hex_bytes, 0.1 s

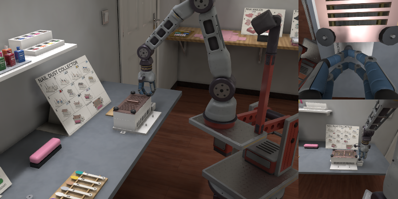R -10 678 1586, 3 100 0, -94 3 33, 0, tips 18 -5 146, 18 5 146, -18 5 145, -18 -5 145. Base. Camera 1530, 0 40 92, 100 0 0

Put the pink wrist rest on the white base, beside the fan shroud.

800800800800800800FFF800800800800800800800800800800800800800800800
